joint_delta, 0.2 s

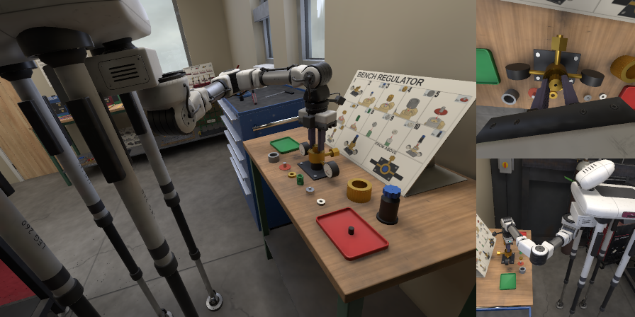R joints -56 93 87 119 -94 -92 98, 660 -29 941, -1 0 -100, 31 -95 -1, 24. Torso joints 655. Base. Camera 309 -633 1282, 12 88 -46, 96 -22 -17

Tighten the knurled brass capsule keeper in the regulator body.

R502496499498501497553476 B500500500
